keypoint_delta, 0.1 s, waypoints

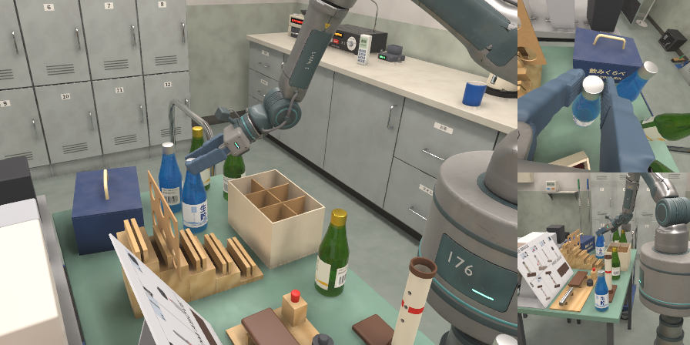R -145 445 902, -84 54 -6, -7 0 100, 29. Base. Camera 628, 1 46 89, 100 -3 0

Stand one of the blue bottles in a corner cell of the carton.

R501499501498501526502501469 B500500500
